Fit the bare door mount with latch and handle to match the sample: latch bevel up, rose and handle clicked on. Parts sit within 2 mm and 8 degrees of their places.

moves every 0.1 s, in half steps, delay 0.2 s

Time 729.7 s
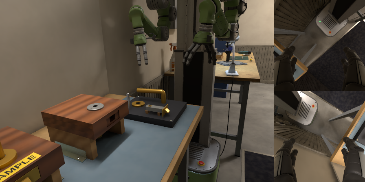C518 R505542511509599491498491400126t518426647i518574647m482574647r482426647e538508577 L575543485488599507596509525126t518574647i518426647m482426647r482574647e630510533

hold
B500501499
B500504496
B500508493
B501512489
L504500499 B501516485
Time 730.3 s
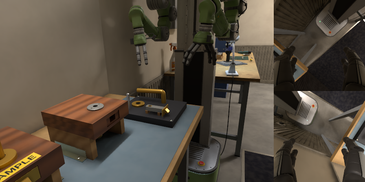C518 R505543512509599491497491400126t518426647i518574647m482574647r482426647e539508577 L575543484489599507597509524126t518574647i518426647m482426647r482574647e630510532

B501520481
B502524478
B502528474
B502531470
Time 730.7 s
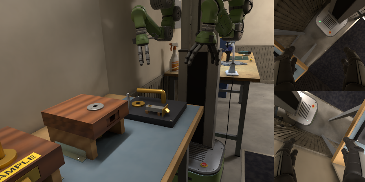C518 R508543511508599491493491401126t518426647i518574647m482574647r482426647e544508575 L577543481489599508598509520126t518574647i518426647m482426647r482574647e634510527

B503535467
R503498500 B504538464
B504542461
B503545457
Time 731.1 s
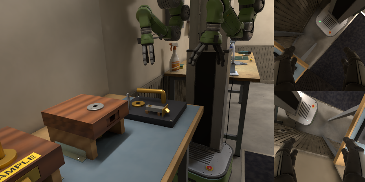C518 R515543511507599490484491402126t518426647i518574647m482574647r482426647e556508572 L581543475490599508599509511126t518574647i518426647m482426647r482574647e641510516

B504549454
B505551451
B505554449
B505557447
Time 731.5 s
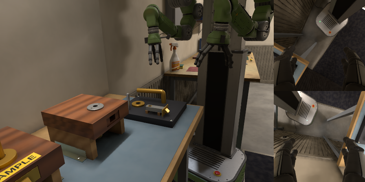C518 R525542509506599489472491404126t518426647i518574647m482574647r482426647e572508565 L586543465491599510600509499126t518574647i518426647m482426647r482574647e650510499

B506560443
B507563441
B506564440
B506566439
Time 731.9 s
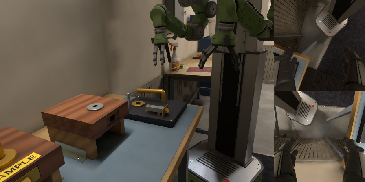C518 R533543506505599488457492410126t518426647i518574647m482574647r482426647e592508554 L586543452494599511598508483126t518574647i518426647m482426647r482574647e659510477

B506567437
B508568435
B508569434
B508572434
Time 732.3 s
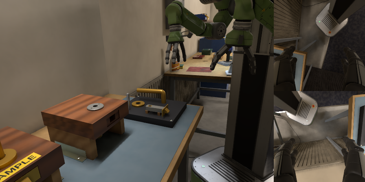C518 R550542499502599488441491420126t518426647i518574647m482574647r482426647e613508536 L592542437494599512593510465126t518574647i518426647m482426647r482574647e665510449

B508573432
B508575427
B509577425
B510576427
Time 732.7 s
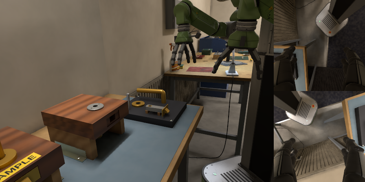C518 R559542488500599488427492432126t518426647i518574647m482574647r482426647e629508514 L589543419498599513585509449126t518574647i518426647m482426647r482574647e665511419

B509573430
B509571431
B509570432
B508571432
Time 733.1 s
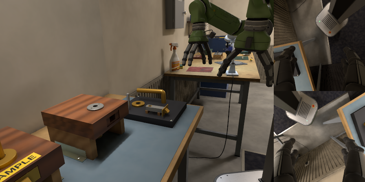C518 R571542476497599488415491449126t518426647i518574647m482574647r482426647e644509486 L586542402500599514572510432126t518574647i518426647m482426647r482574647e658511386

B507571432
B507570434
B507569435
B507568436
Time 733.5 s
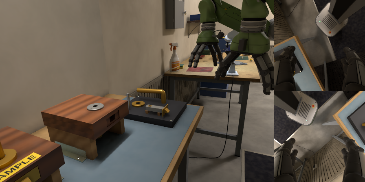C518 R578542464495599489406491467126t518426647i518574647m482574647r482426647e651508458 L577542389502599513557509419126t518574647i518426647m482426647r482574647e645511357

B506566437
B505565439
B506562441
B507560443
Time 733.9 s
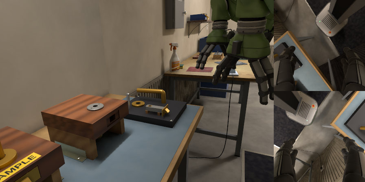C518 R582542448493599490402491484126t518426647i518574647m482574647r482426647e652509431 L568542374505599513541510410126t518574647i518426647m482426647r482574647e627511333

B506557446
B506554449
B506552451
B506549453
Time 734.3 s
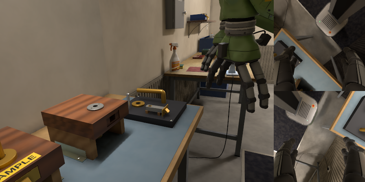C518 R583542437491599491400491501126t518426647i518574647m482574647r482426647e649509407 L557542366507599512526509404126t518574647i518426647m482426647r482574647e608511314

B505546456
B504542460
B503539464
B502536467
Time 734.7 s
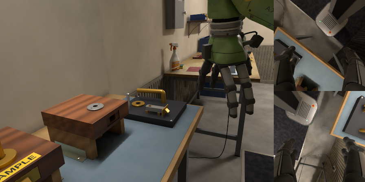C518 R583542427490599492401491514126t518426647i518574647m482574647r482426647e644509388 L548542361508599511513509401126t518574647i518426647m482426647r482574647e591511302

B501532470
B501528474
B501524477
B501521481
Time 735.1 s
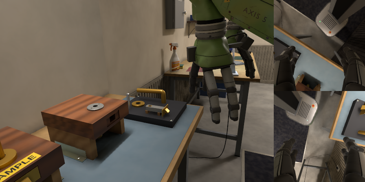C518 R581542420490599494403492523126t518426647i518574647m482574647r482426647e639509374 L539543356510599510504510401126t518574647i518426647m482426647r482574647e577511294

B500517484
B501513488
B501508491
B501504495
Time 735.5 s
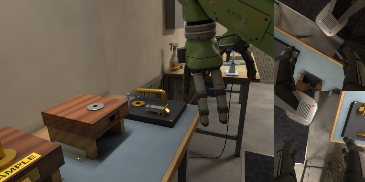C518 R579542415490599494404492528126t518426647i518574647m482574647r482426647e636508365 L535543354510599509499510400126t518574647i518426647m482426647r482574647e569511289

hold
hold
hold
hold
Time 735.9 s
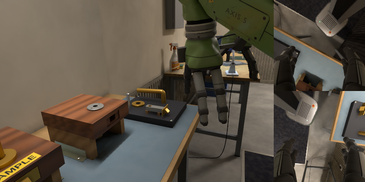C518 R580542415489599494405491530126t518426647i518574647m482574647r482426647e635508363 L535542355510599509497509400126t518574647i518426647m482426647r482574647e566511288

L500508520500506507500t500497500i500503500m500503500r500497500
L498514546500514514500t500492500i500509500m500509500r500491500
L496518570502522523500t500488500i500512500m500512500r500488500
L491520580503526528500t500489500i500511500m500511500r500489500
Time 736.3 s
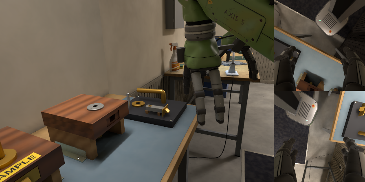C518 R580542415489599494405491529126t518426647i518574647m482574647r482426647e635508364 L534543357507599509494509401126t518572647i518428647m482428647r482572647e566511289

L490516586503528528500t500492500i500511500m500511500r500489500e475518557
L490510586503528528500t500494500i500511500m500511500r500489500e480506558
L490506586504528529500t500495500i500511500m500511500r500489500
L491508583504526529500t500494500i500511500m500511500r500489500
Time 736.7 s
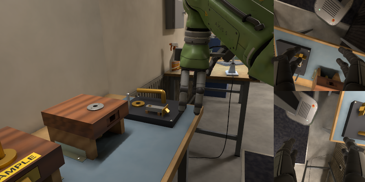C518 R580542415489599494405492529126t518426647i518574647m482574647r482426647e635508363 L531547374491599510474507404100t518559647i518443647m482443647r482557647e559517299

L494520573503524525500t500493500i500511500m500511500r500489500
L494530561502520520500t500492500i500511500m500511500r500489500
L497528541503514515500t500492500i500512500m500512500r500488500
L499520526503508510500t500491500i500512500m500512500r500488500
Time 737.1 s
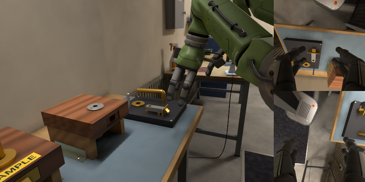C518 R580542415489599494405491530126t518426647i518574647m482574647r482426647e635508363 L529550390475596514456502410079t518551647i518456647m482456647r482544647e557519310

Lt500491500i500512500m500512500r500488500
L501504502501502502500t500491500i500510500m500510500r500490500
Lt500488500i500506500m500506500r500494500
Lt500488500i500504500m500504500r500496500
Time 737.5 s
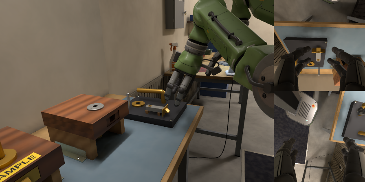C518 R580542415489599494405491529126t518426647i518574647m482574647r482426647e635508363 L528553395470594516452500412054t518540647i518470647m482470647r482530647e557521314

Lt500496499i500507498m500507498r500493498
Lt500485495i500524491m500524491r500476491
Lt500498500i500501500m500501500r500499500
Lt500489498i500510497m500510497r500490497
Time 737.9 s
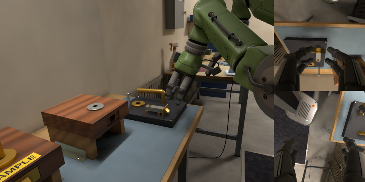C518 R580542415489599494405491530126t518426647i518574647m482574647r482426647e635508363 L528553395470594517452500413035t518529646i518477646m482477646r482522646e557521313

Lt500503502i500487504m500487504r500513504
hold
L506502501
L507502500
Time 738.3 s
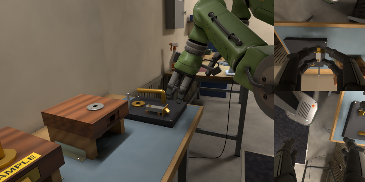C518 R580542415489599494405491530126t518426647i518574647m482574647r482426647e635508363 L528553395470594517452500413023t518521645i518482645m482482645r482517645e557521313

hold
hold
hold
L488514511
L474528521
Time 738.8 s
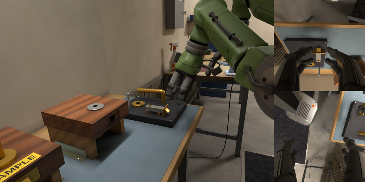C518 R580542415489599494405491530126t518426647i518574647m482574647r482426647e635508363 L528553395470594517452500413033t518525646i518475646m482475646r482525646e557521313

L467540523
L472544520
L484548512
L498544504
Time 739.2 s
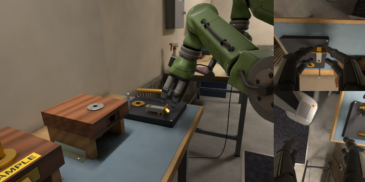C518 R580542415489599494405491530126t518426647i518574647m482574647r482426647e635508363 L524558398470594516452500412033t518525646i518475646m482475646r482525646e556523316

L504534499
L504522499
hold
L503504500
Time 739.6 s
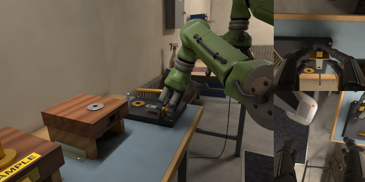C518 R580542415489599494405491530126t518426647i518574647m482574647r482426647e635508363 L521566400470594516452500412033t518525646i518475646m482475646r482525646e556526316

Lt500498500i500502500m500502500r500498500
Lt500496500i500504500m500505500r500495500
Lt500496500
Lt500496500i500504500m500505500r500495500
Lt500496500i500504500m500505500r500495500
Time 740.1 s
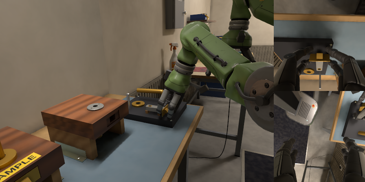C518 R580542415489599494405491530126t518426647i518574647m482574647r482426647e635508363 L521568400470594517452500413030t518523646i518476646m482477646r482523646e556526316

Lt500496500i500504500m500505500r500495500
Lt500496500i500504500m500505500r500495500
Lt500496500i500504500m500502500r500499500
Lt500496501i500504501m500500499
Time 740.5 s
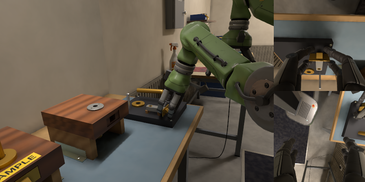C518 R580542415489599494405491530126t518426647i518574647m482574647r482426647e635508363 L521568400470594517452500412021t518518646i518481646m482482647r482518647e556526316

Lt500496500i500504500
Lt500495500i500504500
Lt500494500i500505500
Lt500495500i500505500m500499500
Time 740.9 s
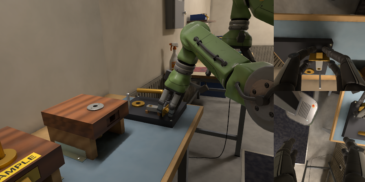C518 R580542415489599494405491530126t518426647i518574647m482574647r482426647e635508363 L521567400470594517452500413012t518514647i518485647m482482646r482518647e556526316

Lt500495500i500505500
Lt500498500i500505500
Lt500500499i500505500
Lt500495498i500505498m500506499r500493498
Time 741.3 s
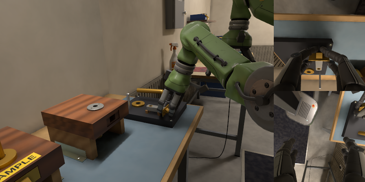C518 R580542415489599494405491530126t518426647i518574647m482574647r482426647e635508363 L521567400470594516452500413002t518508647i518490647m482481646r482518647e556526316

Lt500493497i500507496m500509497r500490496
Li500507496
Lt500493497i500508496m500509497r500490496
Lt500492496i500509495m500511496r500489496
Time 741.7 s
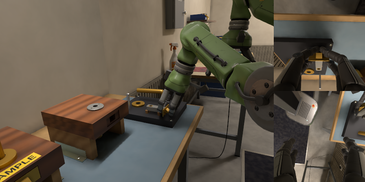C518 R580542415489599494405491530126t518426647i518574647m482574647r482426647e635508363 L521568400470594516452500413000t518506646i518494646m482482646r482516646e556526316

Li500511495m500512496r500488496
L503502500t500491496i500512494m500513495r500486495
Lt500490496i500513494m500514495r500485494
Lt500490495i500515493m500515494r500484493
